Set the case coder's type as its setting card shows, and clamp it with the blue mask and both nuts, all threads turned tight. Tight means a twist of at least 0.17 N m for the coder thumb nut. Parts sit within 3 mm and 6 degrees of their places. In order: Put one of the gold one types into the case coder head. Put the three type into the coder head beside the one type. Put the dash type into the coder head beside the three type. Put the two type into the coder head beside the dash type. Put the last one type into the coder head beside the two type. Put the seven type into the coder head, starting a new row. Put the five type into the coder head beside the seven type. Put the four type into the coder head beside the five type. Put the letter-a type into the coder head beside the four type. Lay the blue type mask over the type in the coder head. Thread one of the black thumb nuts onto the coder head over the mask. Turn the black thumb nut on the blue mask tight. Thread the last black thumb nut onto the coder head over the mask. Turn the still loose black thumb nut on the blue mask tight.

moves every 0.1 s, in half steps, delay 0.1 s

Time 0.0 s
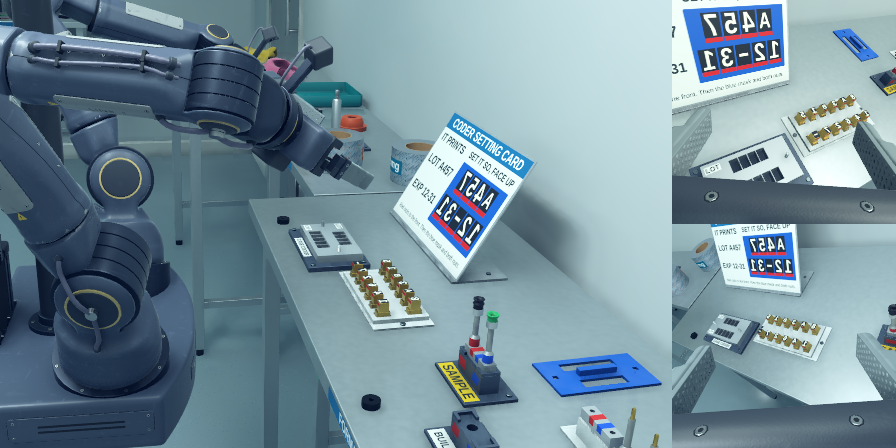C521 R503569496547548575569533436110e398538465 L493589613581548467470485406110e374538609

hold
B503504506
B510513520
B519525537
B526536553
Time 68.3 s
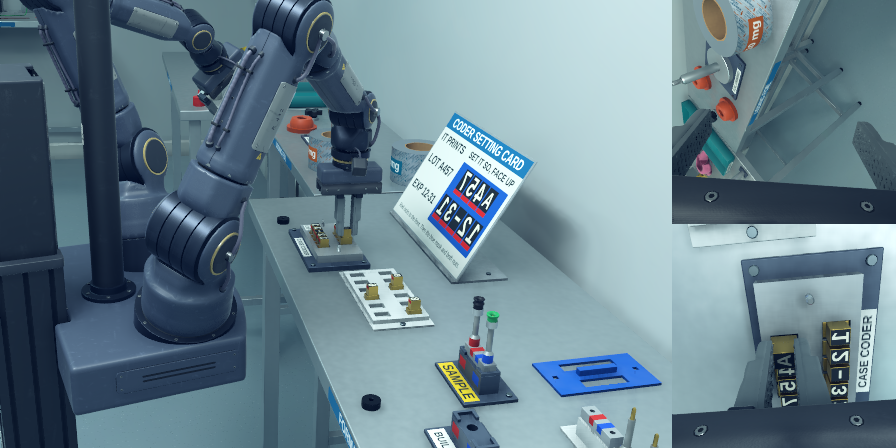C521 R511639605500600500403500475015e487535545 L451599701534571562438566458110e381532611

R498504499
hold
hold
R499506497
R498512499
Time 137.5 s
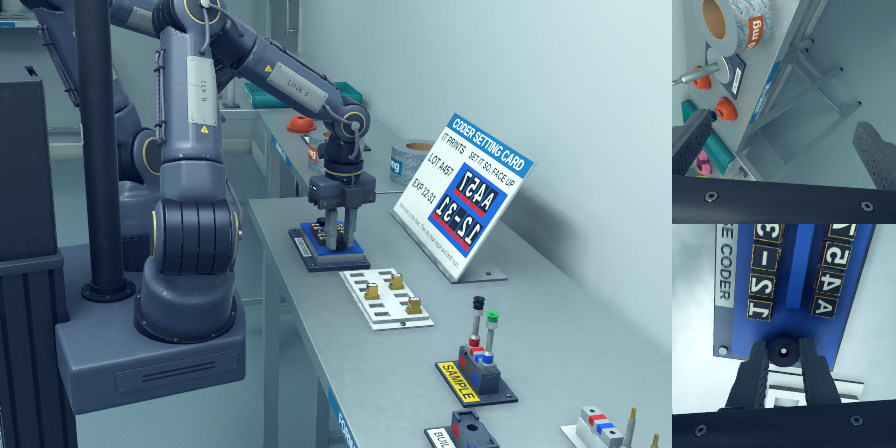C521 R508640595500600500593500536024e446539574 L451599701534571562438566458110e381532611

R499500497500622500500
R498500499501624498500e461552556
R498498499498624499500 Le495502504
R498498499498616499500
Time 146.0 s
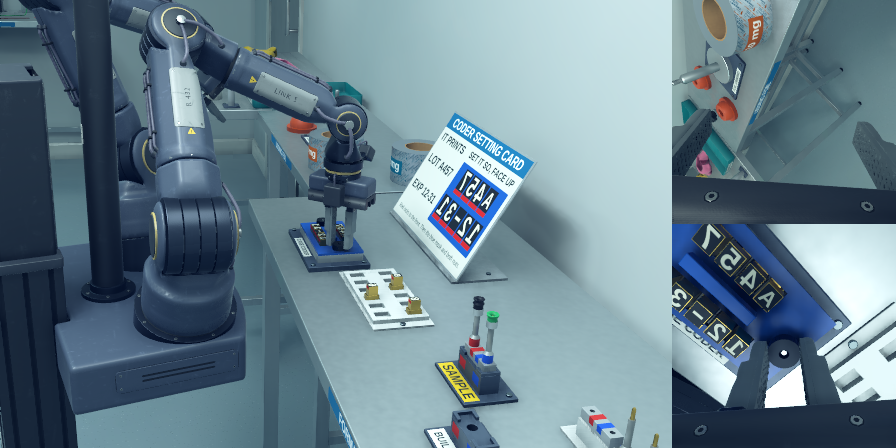C521 R508640596500600500586500449023e437550587 L451599701534571562438566458110e380532611

R501500498498574499500
R501500498498528499500
hold
R501500498500500500500
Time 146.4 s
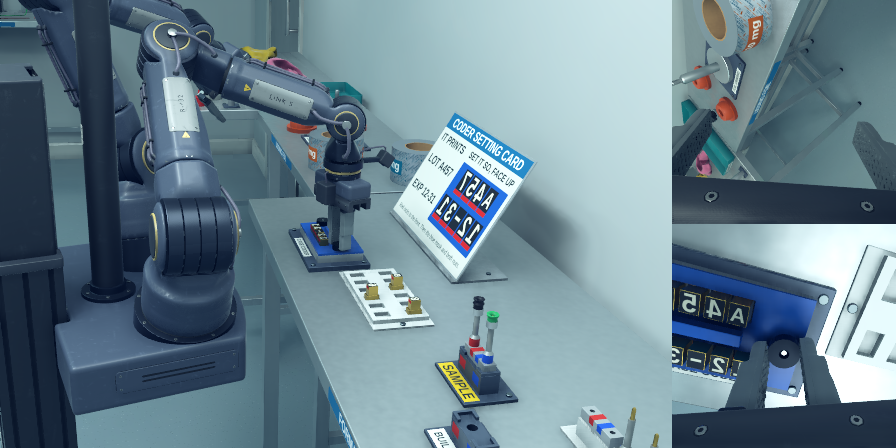C521 R508640596500600500556500417023e433558593 L451599701534571562438566458110e380533611

R501500498500500500510
R501500498500498500505
hold
hold
R499500497500496500500
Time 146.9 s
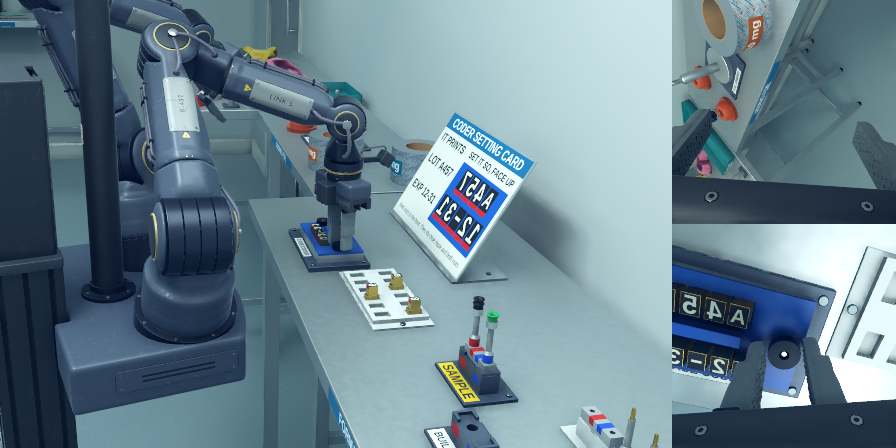C521 R508640596500600500556500417028e433558593 L451599701534571562438566458110e380533611

R498490496500478500500
R497480498500452500500
R498482499500416500500e510462466
R499494497500392500500e519456460
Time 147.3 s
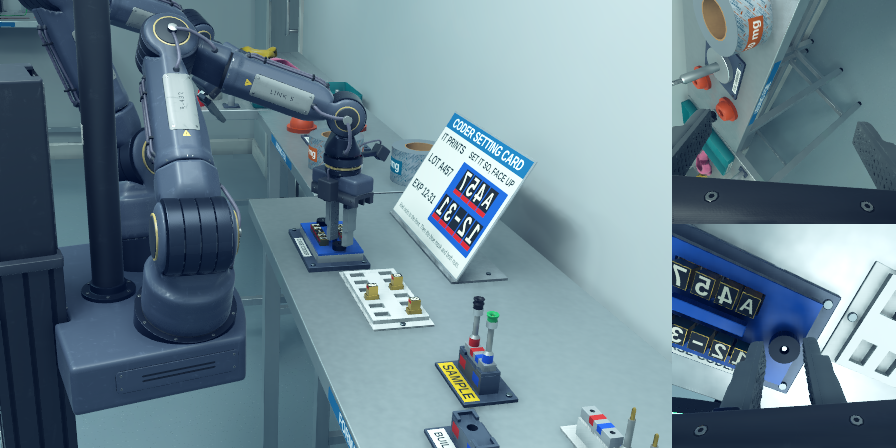C521 R508638596500600500574500432028e434555590 L451599701534571562438566458110e380533611

R501498496500378500500
R499500497500378500500
R499500497500374500500
R499500497500374500500e537458448
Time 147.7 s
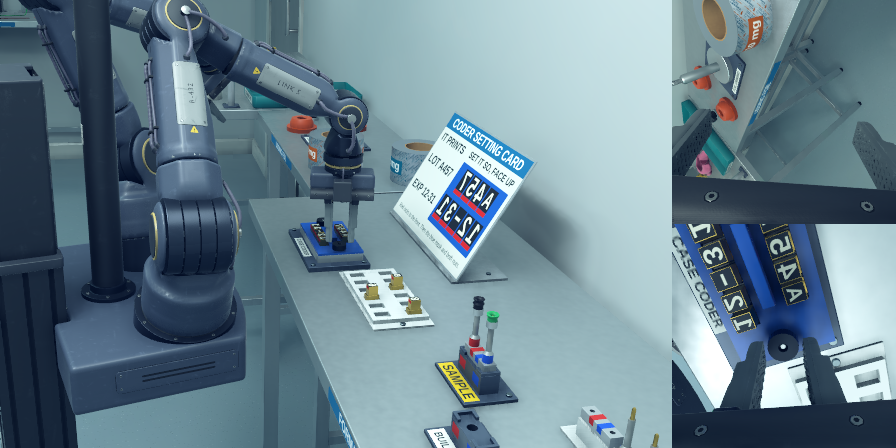C521 R508638596500600500600500501028e439545580 L451599701534571562438566458110e380533611

R499498497500374500500
R500498500500378500500
R500498500500374500500
R499498497500374500500e545476450
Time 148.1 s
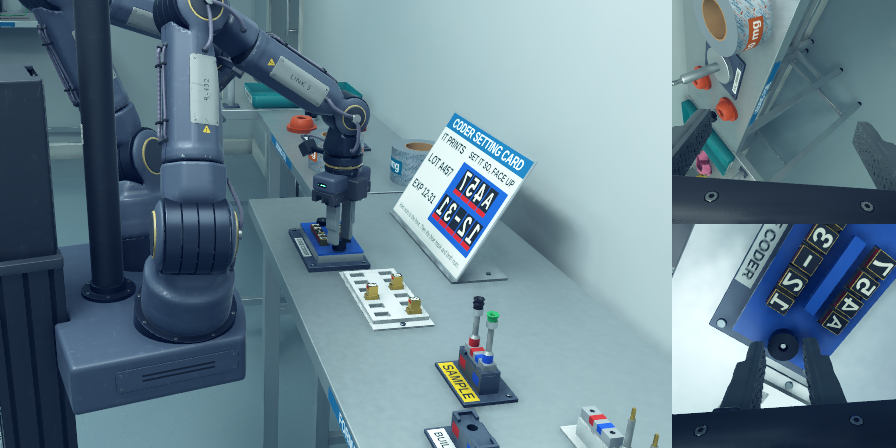C521 R508638596500600500551500586028e447536569 L451599701534571562438566458110e380532611

R499498497499376502500
R499500497499374502500
R498500499500378500500
R498500499500378500500e538492460
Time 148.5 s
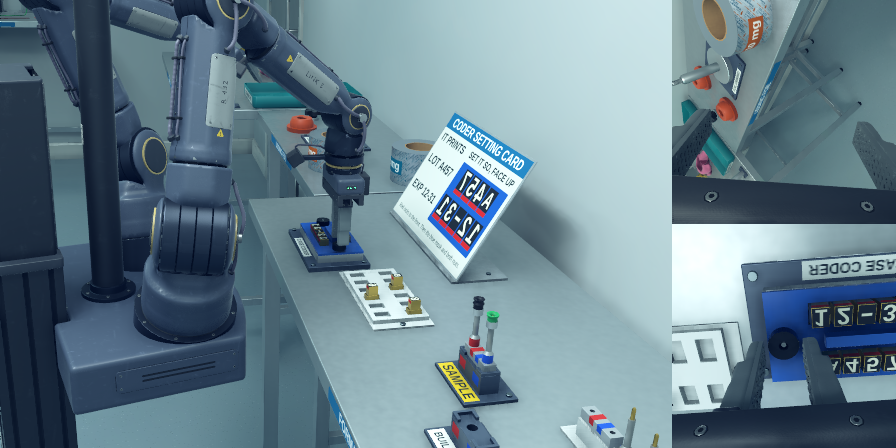C521 R508638596500600500464500593028e457532559 L451599701534571562438566458110e380532611

R498498499500376500500
R499498497500378500500
R499498497500376500500e534496470
R499500497500378500500
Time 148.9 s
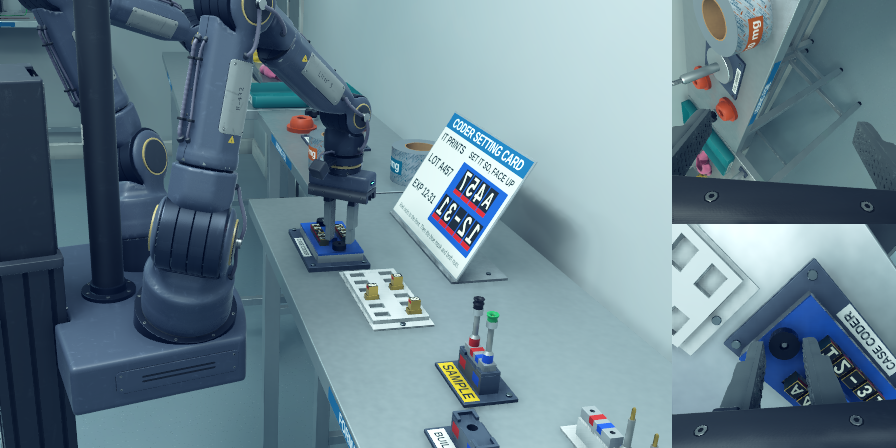C521 R508638596500600500405500530028e466530550 L451599701534571562438566458110e380533611

R498500499500376500500
R498500499500374500500
R500498500500374500500e526504479
R501498498500376500500
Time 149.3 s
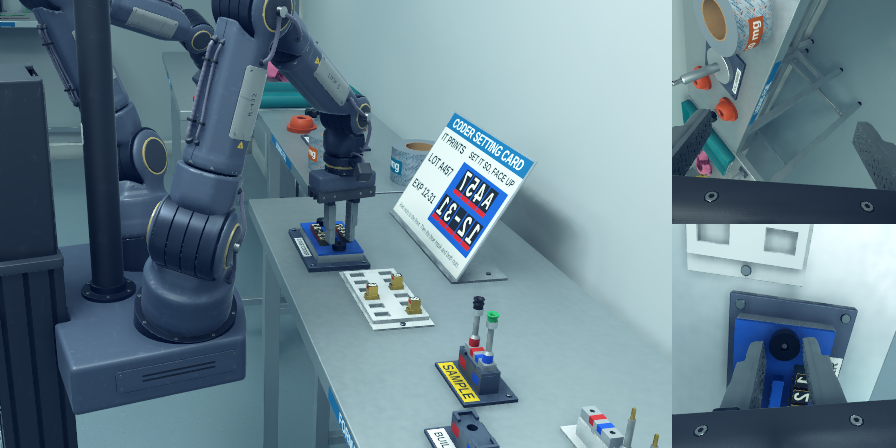C521 R508638596500600500417500445028e473530545 L451599701534571562438566458110e380532611

R499498497500374500500
R498500499500378500500
R498500499500376500500
R498500499500378500500e519504486
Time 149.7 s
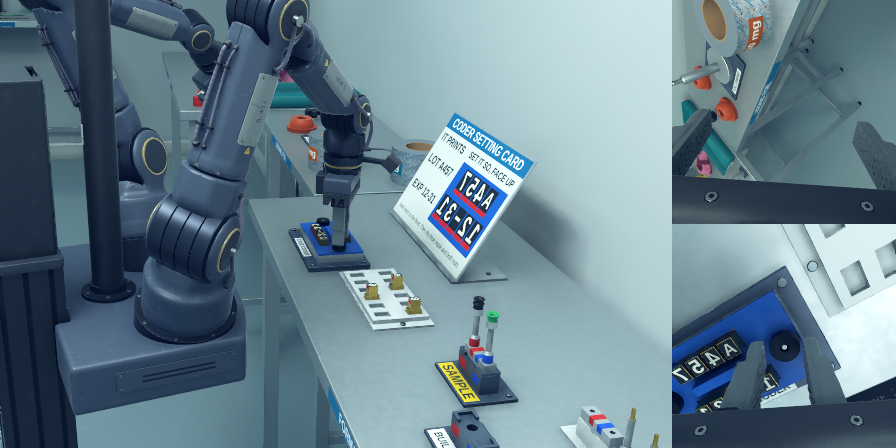C521 R508638596500600500492500400028e478532541 L451599701534571562438566458110e380533611

R498500499500378500500
R498504499500382500500
R499510497500402500500
R499514497500430500500
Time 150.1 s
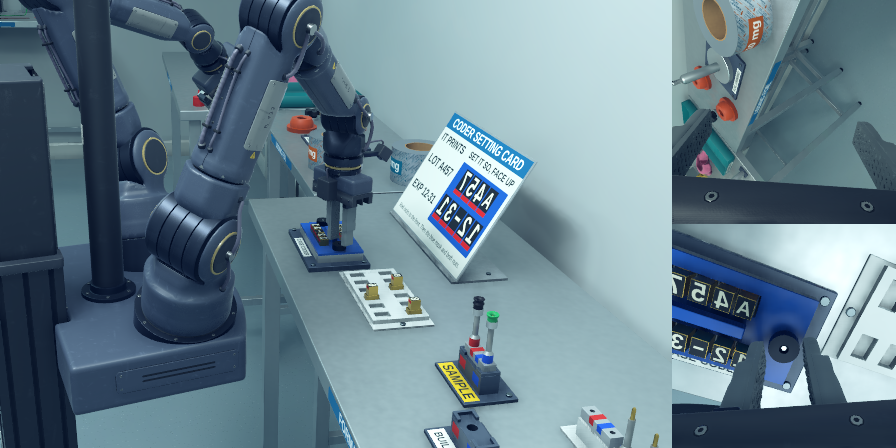C521 R508638596500600500571500429028e483533538 L451599701534571562438566458110e380533611

R498510499500464500500
R498506499500488500485
R498502499
hold
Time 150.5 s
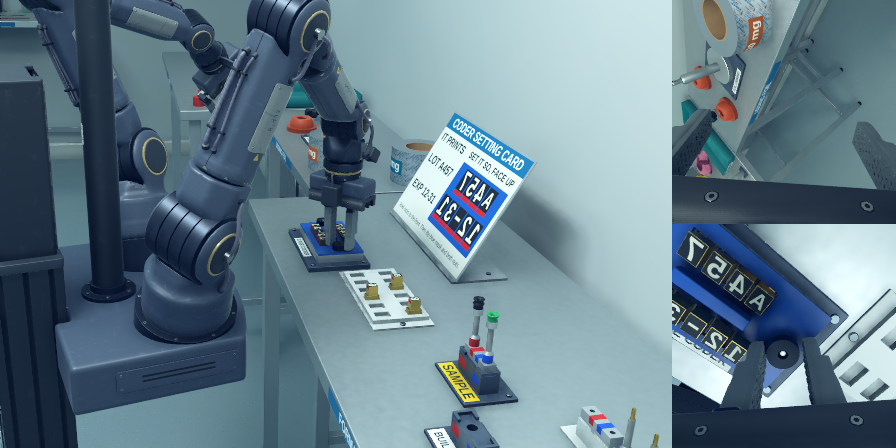C521 R508641596500600500585500448026e486534538 L451599701534571562438566458110e380533611

hold
R499498497500510500500
R499498497500550500500e486496510
R499500497500596500500
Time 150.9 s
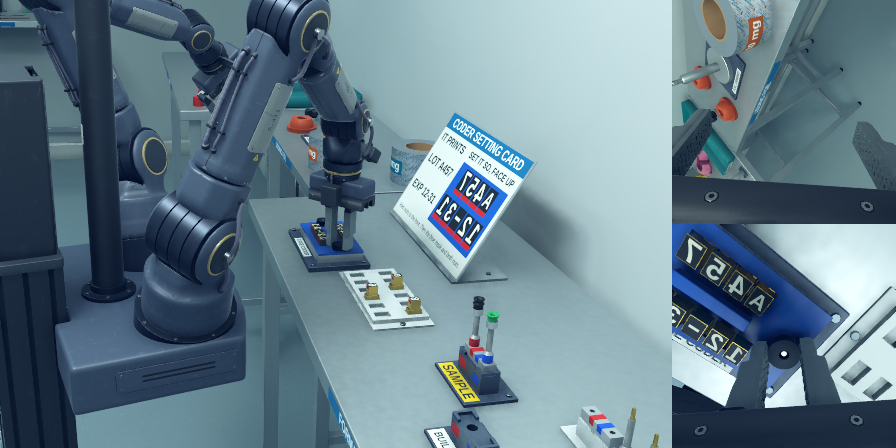C521 R508641596500600500582500443023e486534538 L451599701534571562438566458110e380533611

R499500497500620500500
R499500497500624500500
R498500499500624500500e472494520
R498500499500622500500
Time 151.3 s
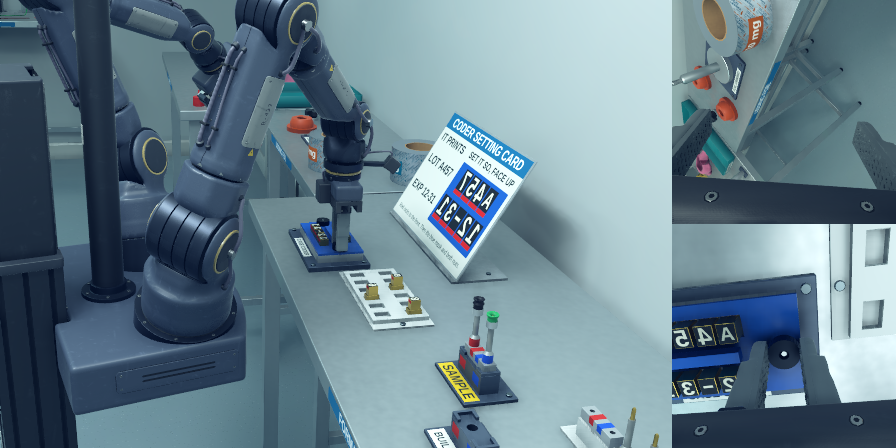C521 R508641596500600500522500403023e481533541 L451599701534571562438566458110e380533611

R500500500500624500500
R500500500500624500500
R500500500500626500500e468496527
R500500500500624500500
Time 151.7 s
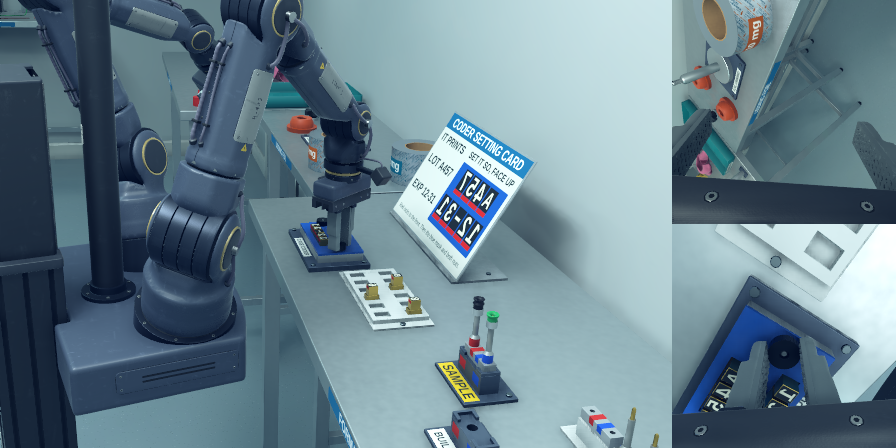C521 R508641595500600500430500429023e476532545 L451599701534571562438566458110e380533611

R500500500498624499500
R500500500498624499500
R500500500500622500500e462500535
R500500500501624498500
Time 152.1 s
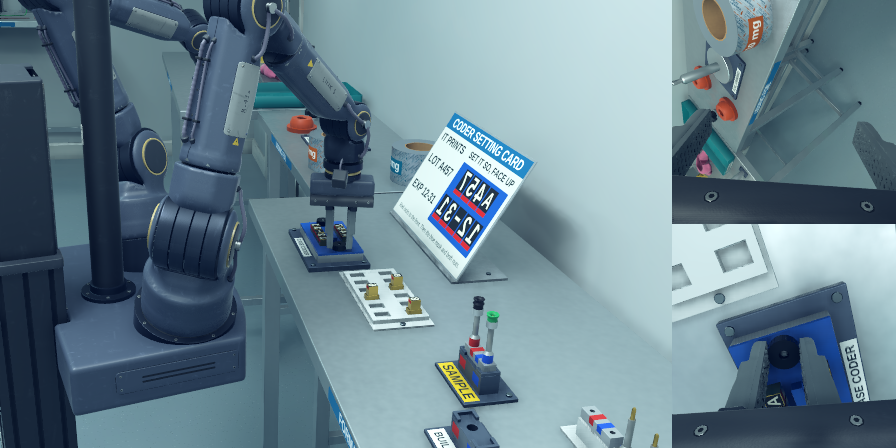C521 R507641595500600500400500510023e469531550 L451599701534571562438566458110e380533611

R500500500501624498500
R502500501500626500500
R502500501500624500500e456512545
R503500499499624497500
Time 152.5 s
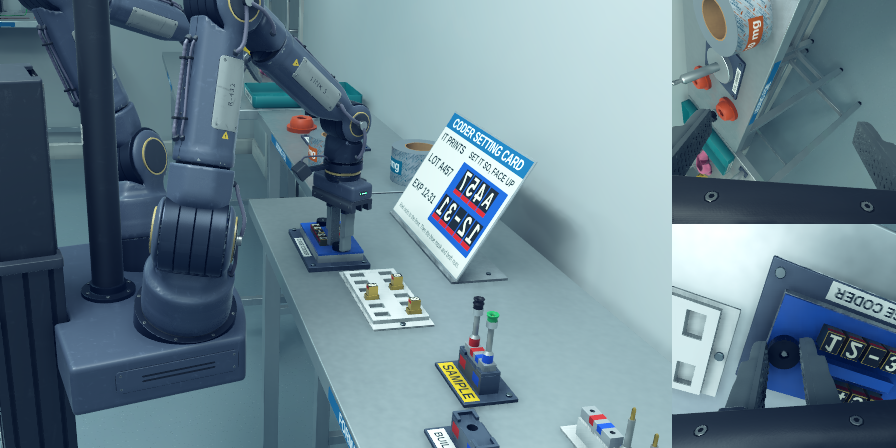C521 R507641595499600500445500584023e461532558 L451599701534571562438566458110e380533611

R503500499499624497500
R503500499498624499500
R503500499500622500500e454528556
R501500498499622497500
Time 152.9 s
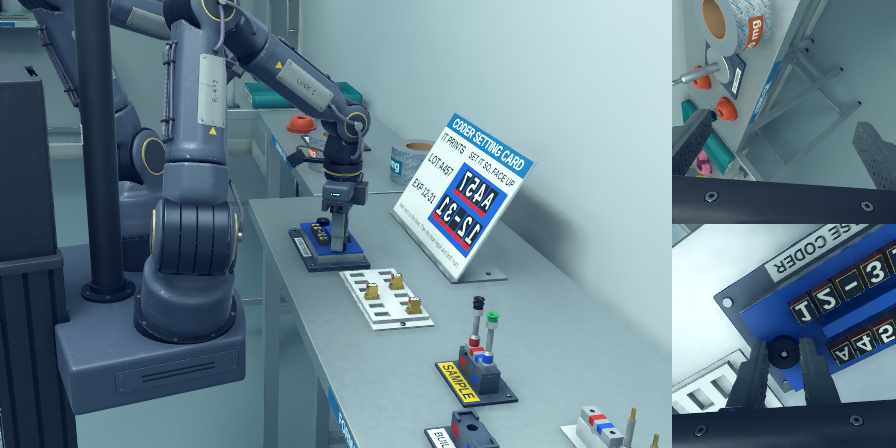C521 R507641596499600500531500595023e452535567 L451599701534571562438566458110e380533611

R501500498499622497500
R501500498500624500500
R501500498500624500500
R501500498500626500500e463550557
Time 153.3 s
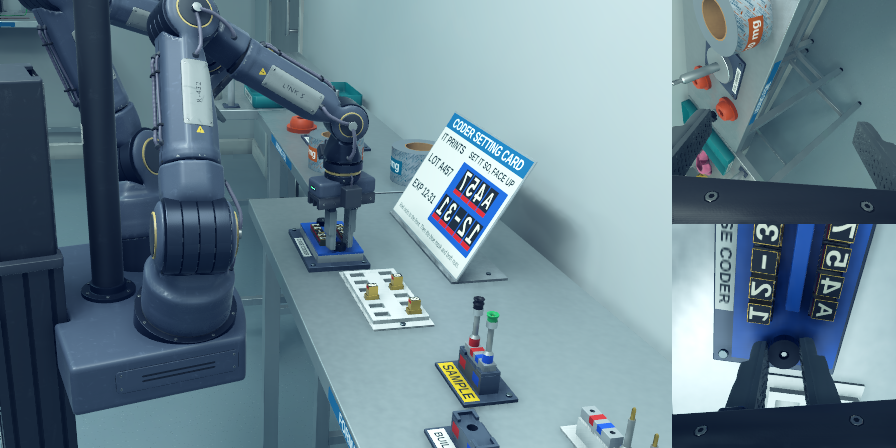C521 R507641596500600500593500536023e443542578 L451599701534571562438566458110e380533611

R501500498498624499500
R501500498498624499500
R501500498498624499500
R501500498501614498500e478552541
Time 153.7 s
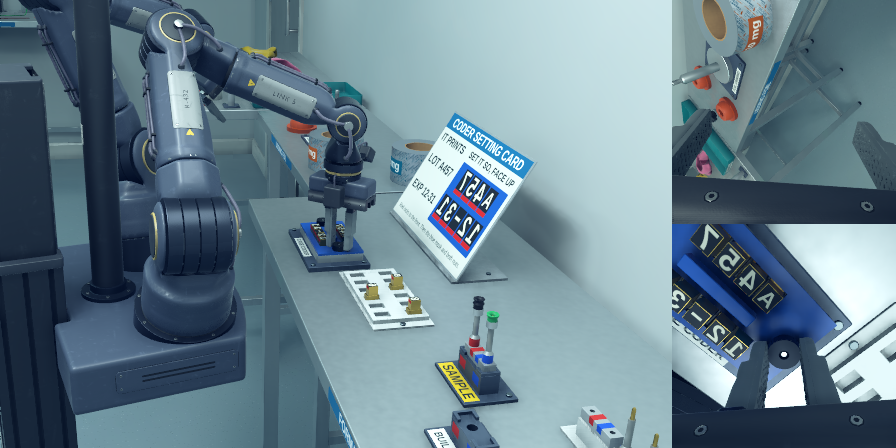C521 R508641596500600500586500449023e436553589 L451599701534571562438566458110e380533611

R501500498501572498500
R501500498498530499500
hold
hold
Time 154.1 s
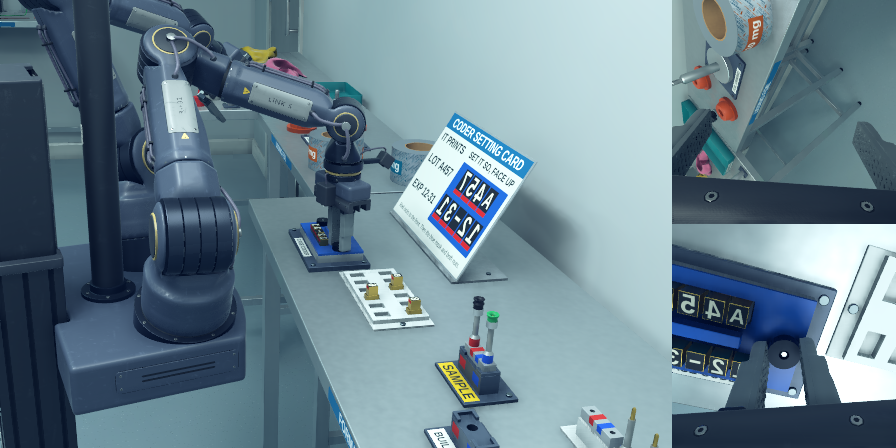C521 R508641596500600500556500417023e433560594 L451599701534571562438566458110e380533611

R499500497500498500510
R499500497500498500505
hold
hold
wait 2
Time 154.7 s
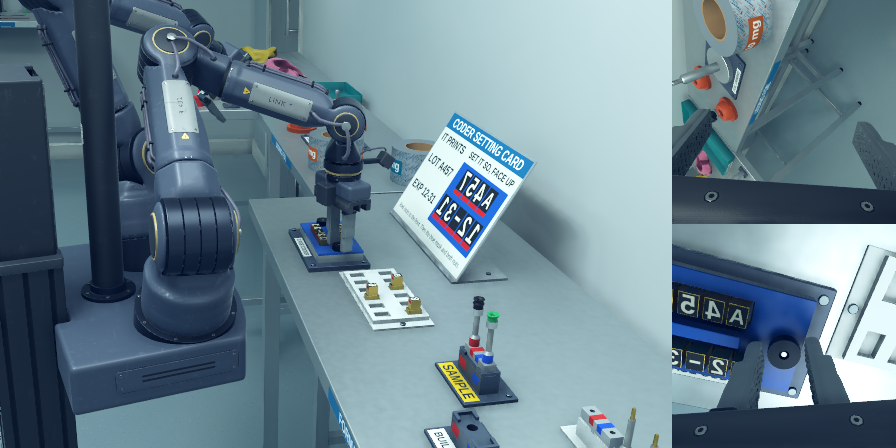C521 R508641596500600500556500417033e433560594 L451599701534571562438566458110e380533611

R498498499500496500500
R499488497500478500500
R501480498500454500500
R501484498500420500500
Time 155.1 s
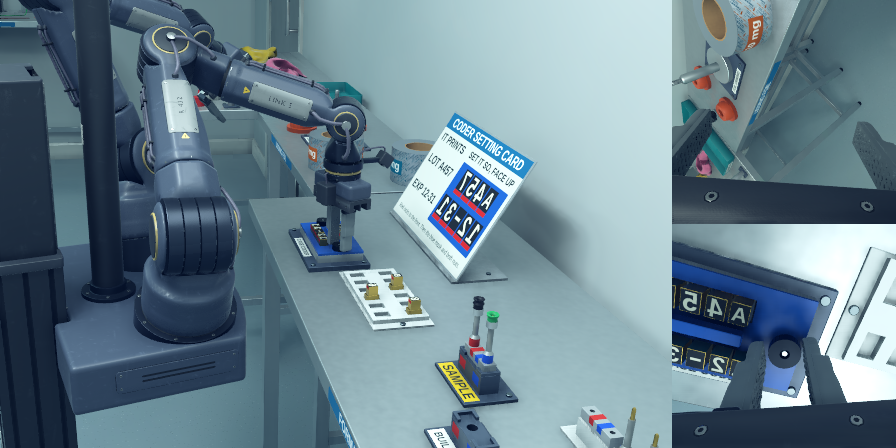C521 R508640596500600499561500421028e433559593 L451599701534571562438566458110e380533611

R499492497500392500500e516452458
R499498497500378500500e521450454
R499500497502376501500
R499498497502376501500
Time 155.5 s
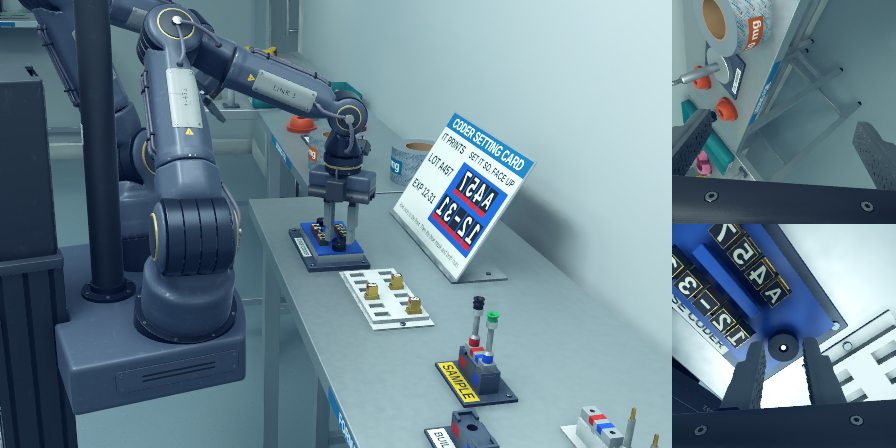C521 R508638596500600499598500479028e436549585 L451599701534571562438566458110e380533611

R499498497500376500500e531456449
R499498497500374500500
R499500497500376500500
R500500500500374500500
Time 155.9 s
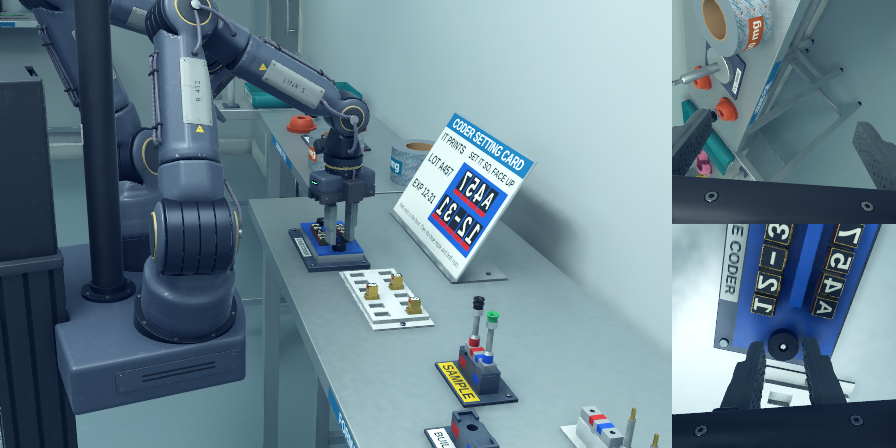C521 R508638596500600500584500554028e444540574 L451599701534571562438567458110e380532611

R500500500500376500500e542474451
R500498500500374500500
R499498497500376500500
R499498497500378500500e541484455
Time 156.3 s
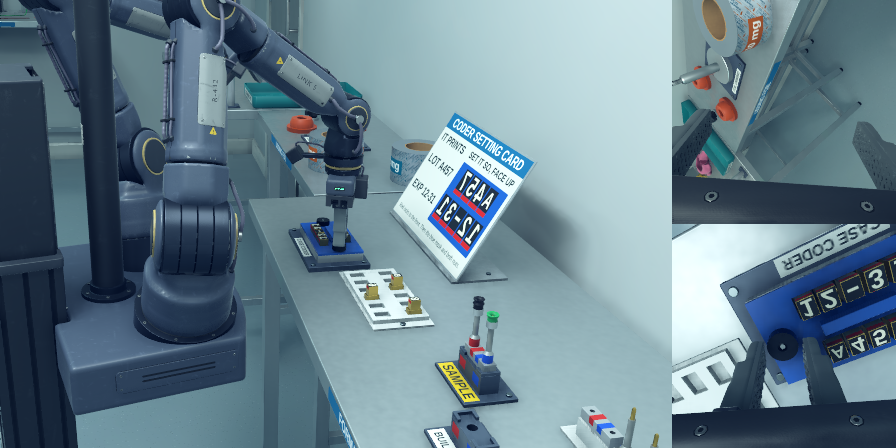C521 R508638596500600500498500600028e453534563 L451599701534571562438566458110e380533611

R499498497500378500500
R498500499500374500500
R499500497499378502500e539494466
R499498497500378500500
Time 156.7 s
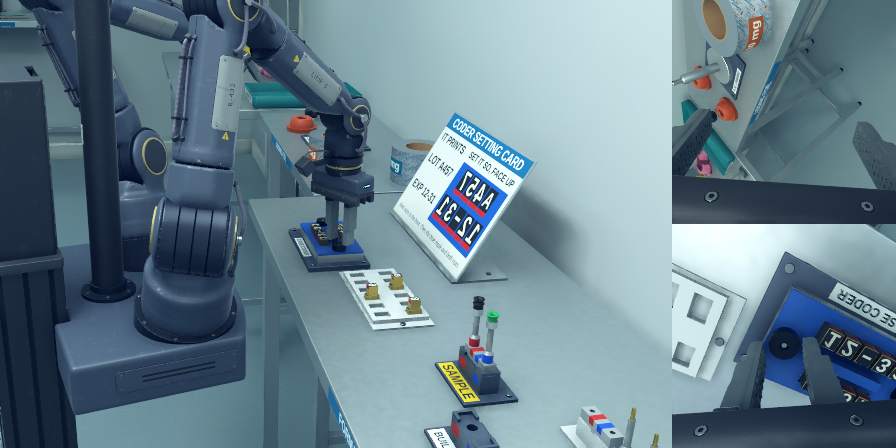C521 R508638596501600500428500569028e462531554 L451599701534571562438567458110e380533611

R498498499500378500500
R498500499500378500500e532500473
R500500500500376500500
R498498499500378500500
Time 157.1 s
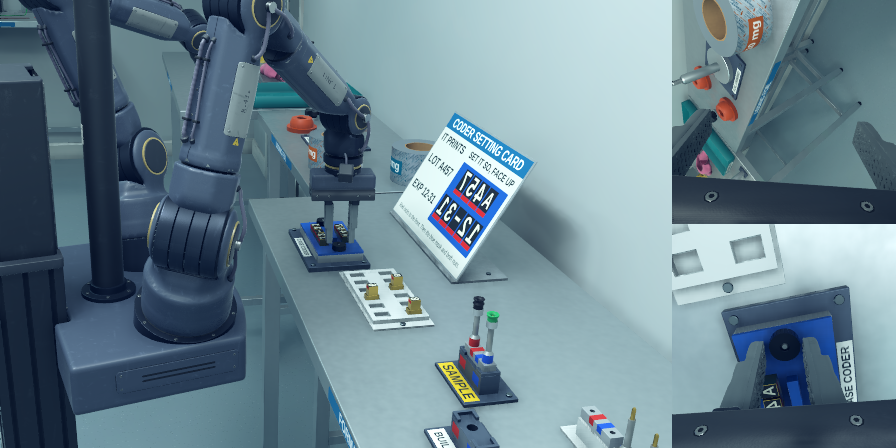C521 R508638596500600500403500476028e470530547 L451599701534571562438566458110e380532611

R499498497500376500500
R499500497500376500500e524504482
R498500499500374500500
R498498499500376500500
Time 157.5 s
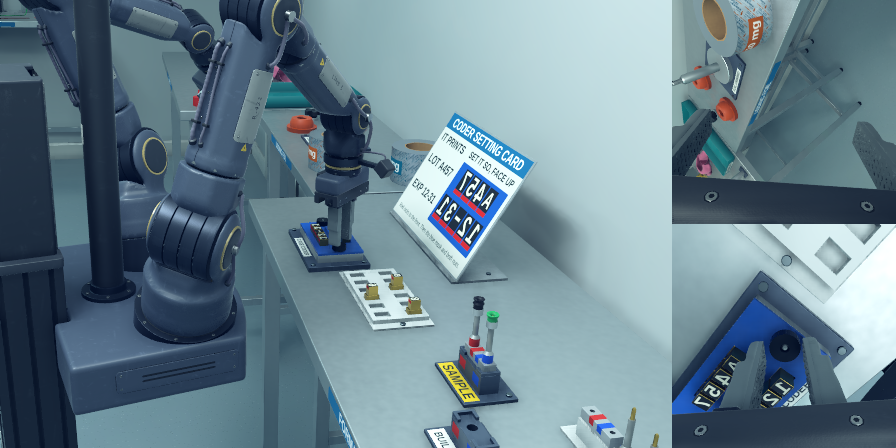C521 R508638596500600500459500409028e476531543 L451599701534571562438566458110e380532611

R499498497500374500500
R499502497500374500500
R498506499500382500500e520506492
R498510499500406500500
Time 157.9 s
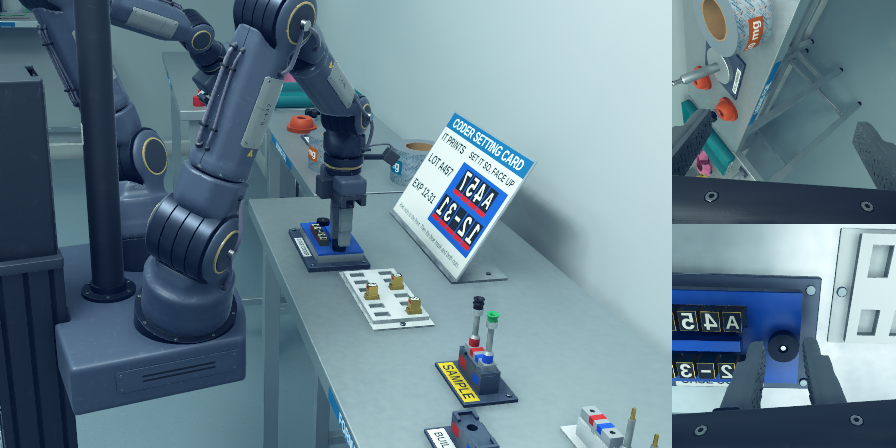C521 R508638595500600500546500411028e482532539 L451599701534571562438566458110e380533611

R497512501500434500500
R498510499500464500500
R499506497500490500485
R499502497500500500500
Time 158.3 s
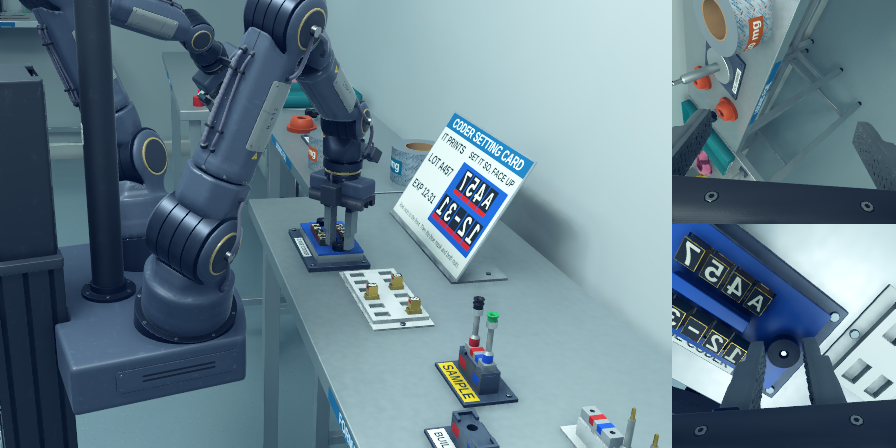C521 R508640596500600500583500444028e485533539 L451599701534571562438566458110e380532611

hold
hold
hold
hold
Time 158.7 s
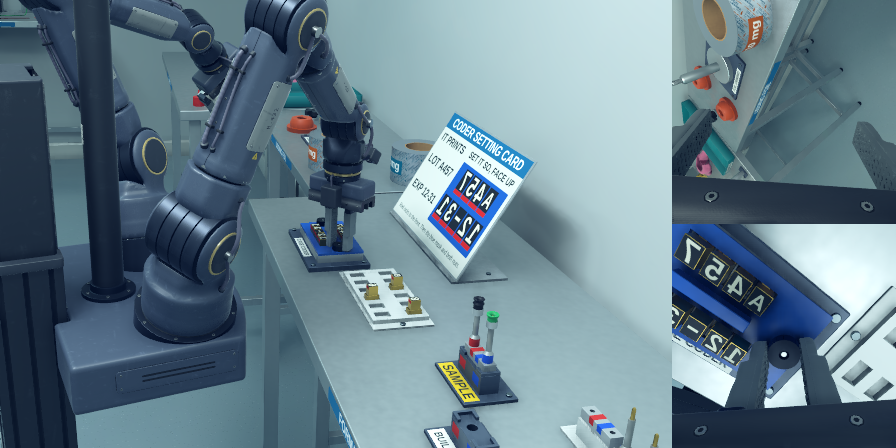C521 R508641596500600500584500445024e485534539 L451599701534571562438566458110e380532611

R501498498500508500500
R501498498500550500500
R501498498500594500500
R501500498500618500500e473492518
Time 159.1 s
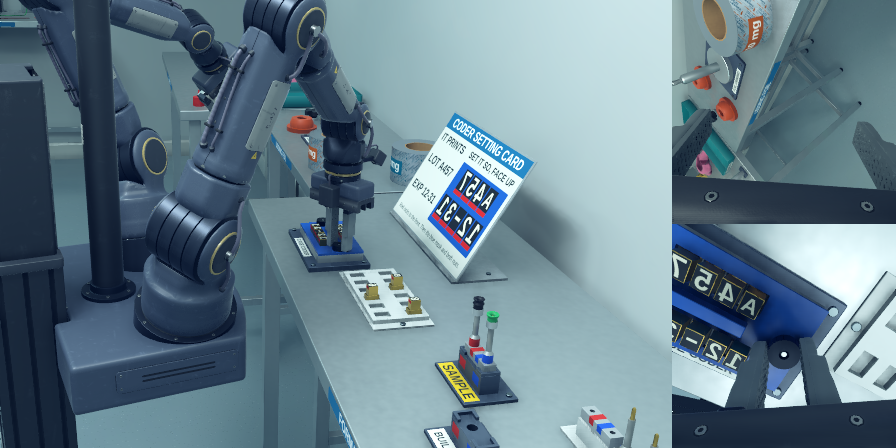C521 R508641596500600500570500428024e484533539 L451599701534571562438566458110e380532611

R501500498500626500500
R501500498501624498500
R500500500499624497500
R500500500498626499500e469494525
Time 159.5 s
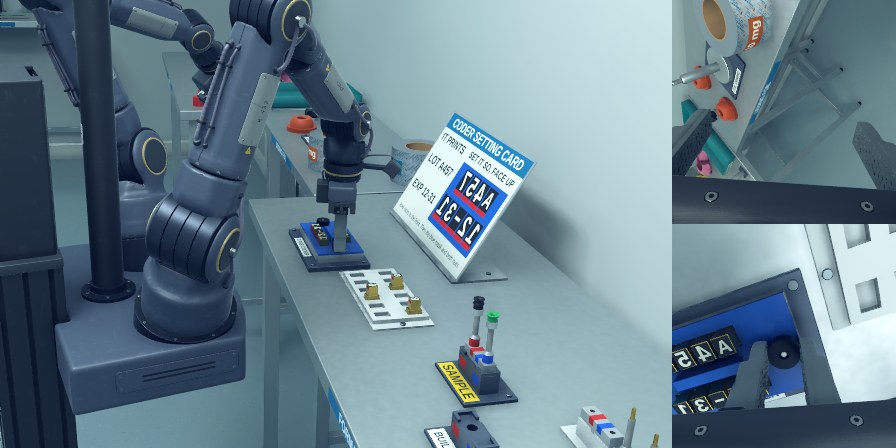C521 R508641596500600500488500401024e479532543 L451599701534571562438566458110e380533611

R500500500500622500500
R500500500500622500500
R500500500500624500500e467498528
R500500500500624500500
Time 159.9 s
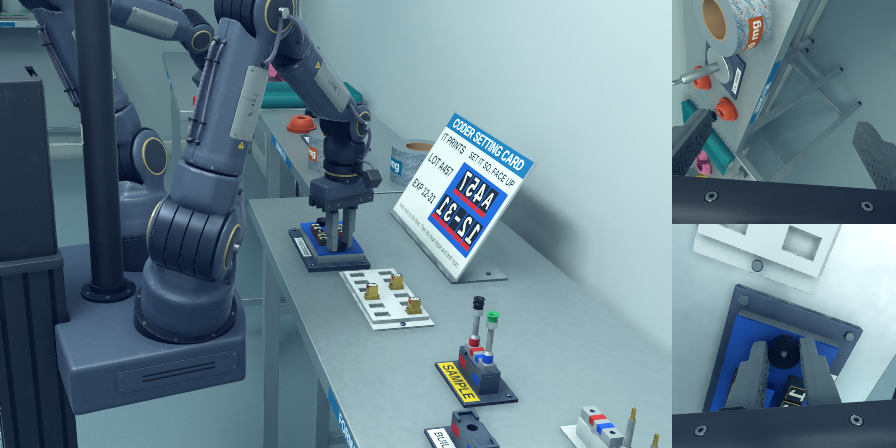C521 R508641595500600500422500437024e474531547 L451599701534571562438566458110e380533611

R500500500500622500500
R500500500500622500500e461502537
R500500500500624500500
R500500500500622500500
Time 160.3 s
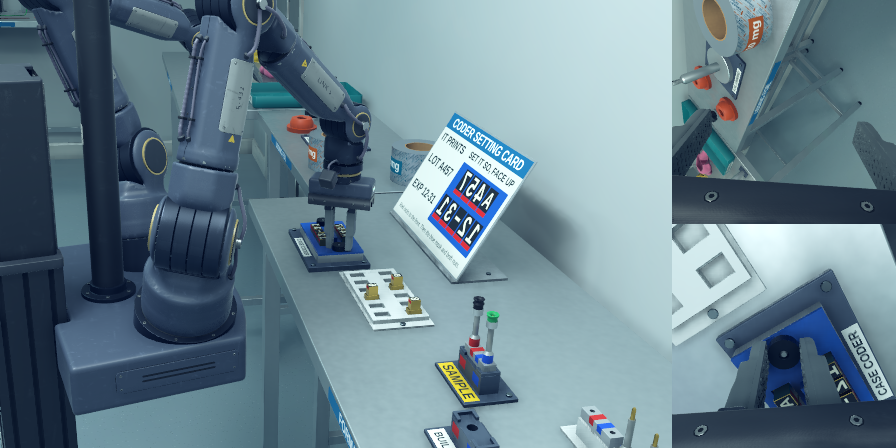C521 R507641595500600500405500531024e466531553 L451599701534571562438567458110e380533611

R501500498498626499500
R501500498498622499500e453514546
R501500498499624497500
R501500498499624497500
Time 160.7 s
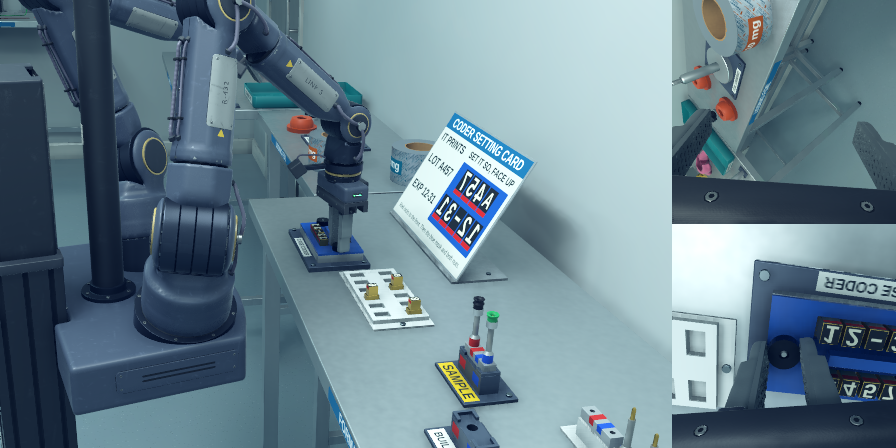C521 R507641595499600500455500589024e458533561 L451599701533571562438566458110e380533611

R501500498500624500500e452526555
R501500498500622500500
R501500498498622499500
R501500498498622499500
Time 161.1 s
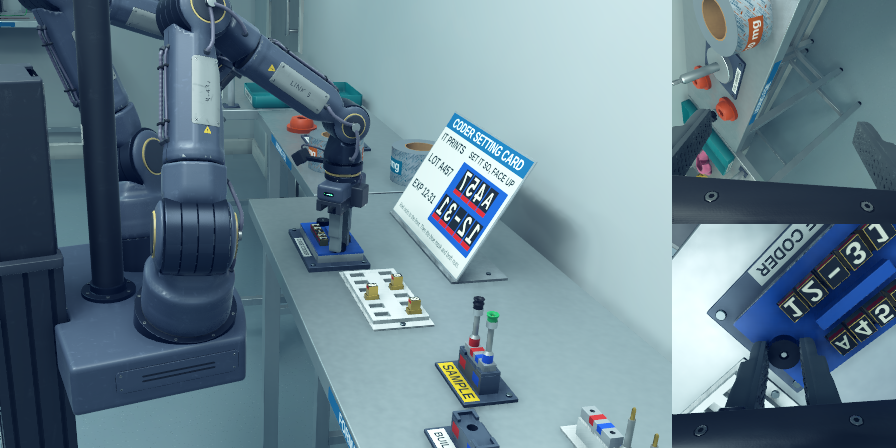C521 R507641596500600500550500586024e448538572 L451599701534571562438566458110e380533611

R501500498498622499500
R501500498500614500500e463544552
R501500498501606498500
R501500498501600498500
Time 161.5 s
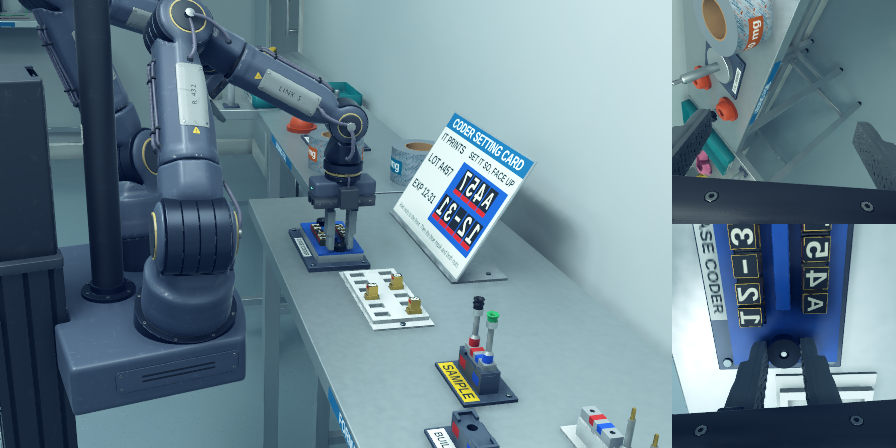C521 R507641596500600500598500521024e440546582 L451599701534571562438566458110e380533611

R501500498500600500500
R501500498500600500500
R501500498500592500500e480544537
R501500498501558498500
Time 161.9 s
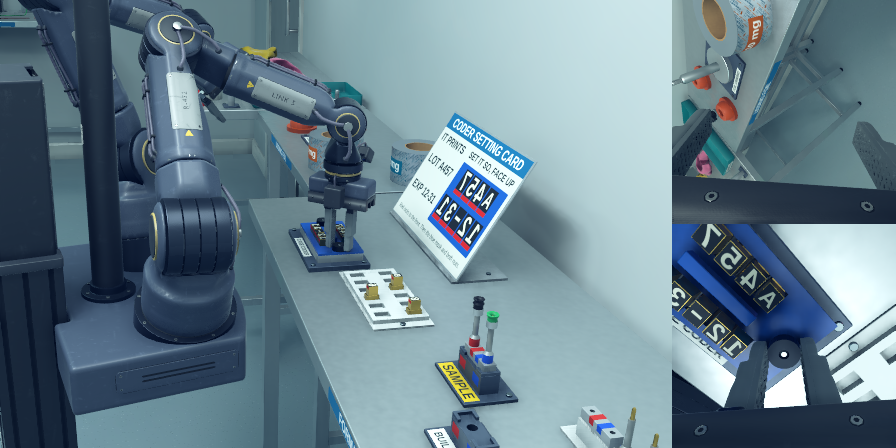C521 R508641596500600500588500453024e435554590 L451599701534571562438566458110e380533611

hold
R499500497500506500500
hold
hold
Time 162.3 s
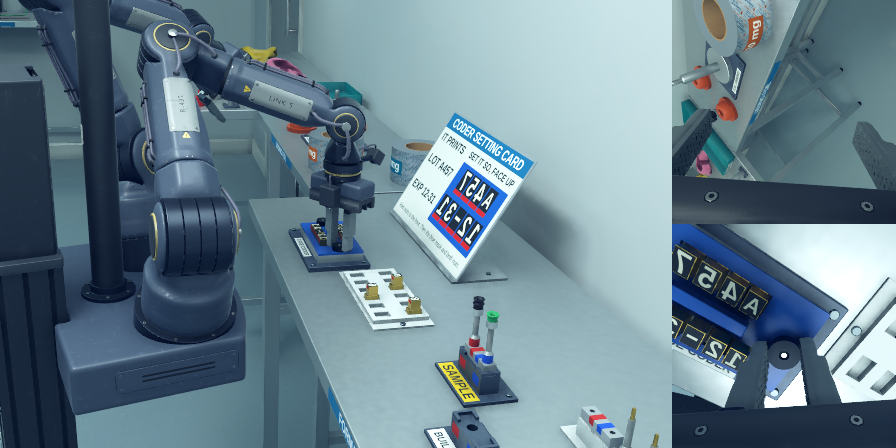C521 R508641596500600500578500438024e433558593 L451599701534571562438566458110e380533611

R499500497500500500500
hold
R499502494
hold
hold
hold
R499502494500500500510
R499502494500500500506
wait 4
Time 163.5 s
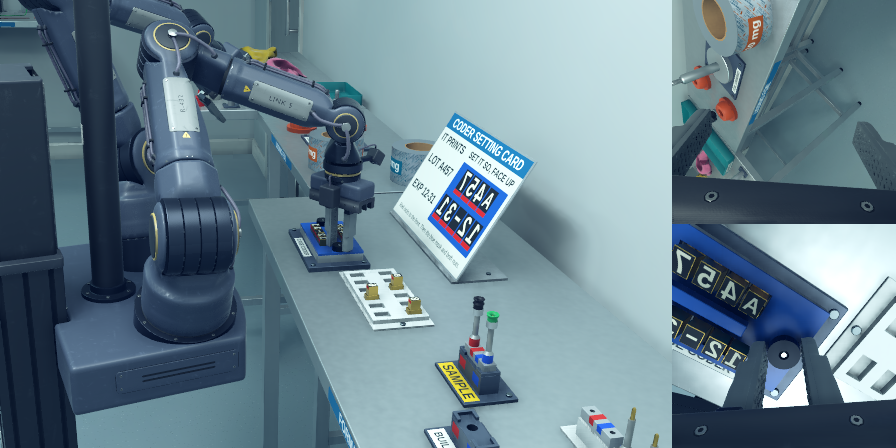C521 R508641595500600500578500438032e433558593 L451599701534571562438566458110e380533611

R499490497
R499474497
R499472497e500476478
R499484497e514454461
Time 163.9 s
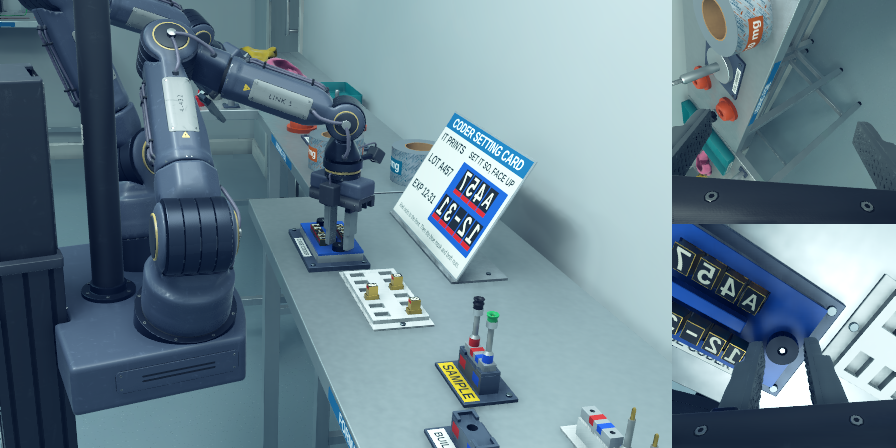C521 R508639595500600500578500438030e433557592 L451599701534571562438566458110e380533611

Re525442447
Re534442441
Re538446439
Re540450440
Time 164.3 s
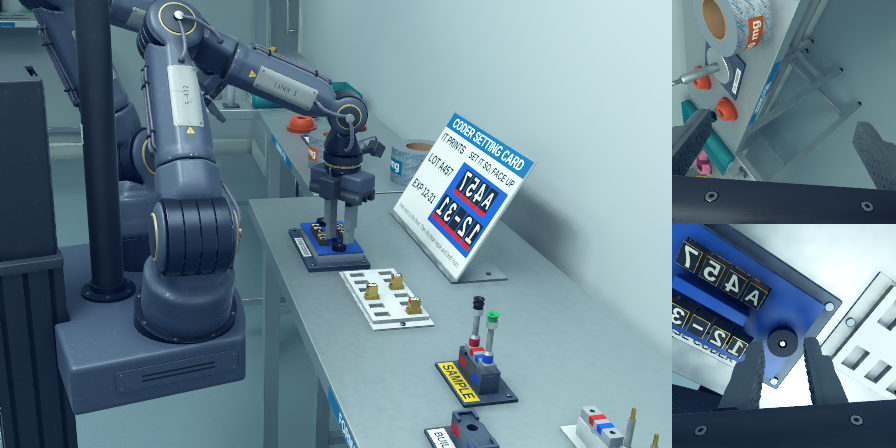C521 R507637595500600500578500438030e437546582 L451599701534571562438566458110e380533611

Re540458443
Re543464445
Re545468446
Re546472449
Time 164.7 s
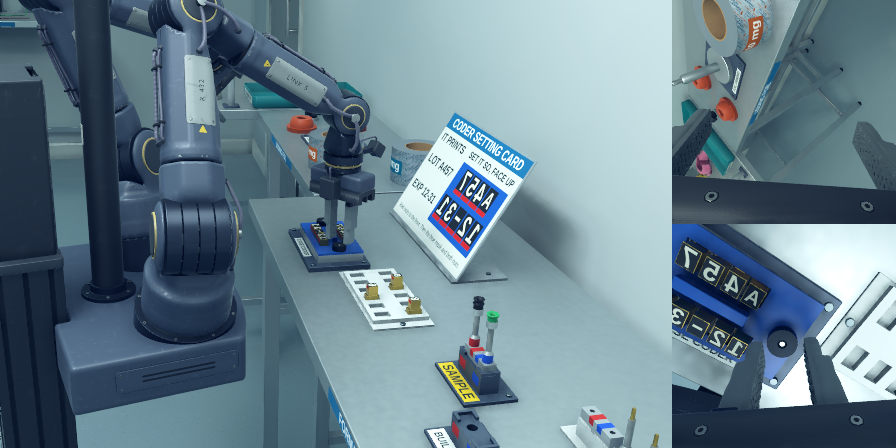C521 R508637595500600500578500438030e446537570 L451599701534571562438566458110e380533611

Re546478449
R501496496498496499540e540482450
R509476482497480493540e522482445
R519456467494460487540
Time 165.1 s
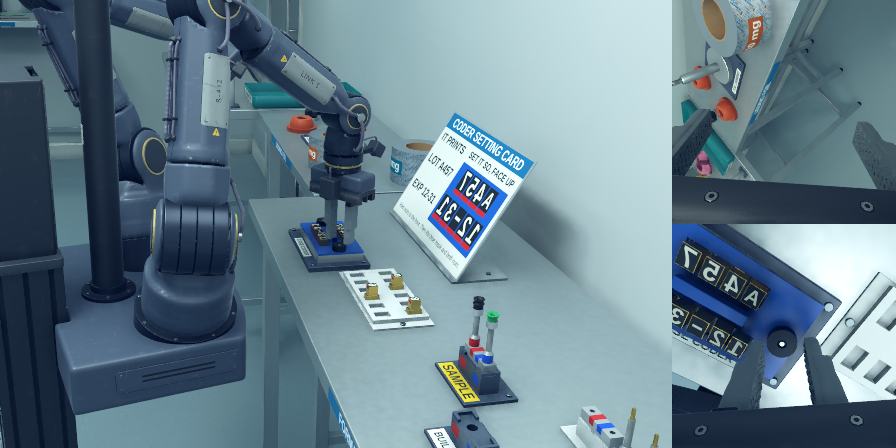C521 R508637595500600500579500439030e455532559 L451599701534571562438566458110e380533611

R525452452493440481540
R529462445491428477540
R534468441489422476540
R536466442488422475533
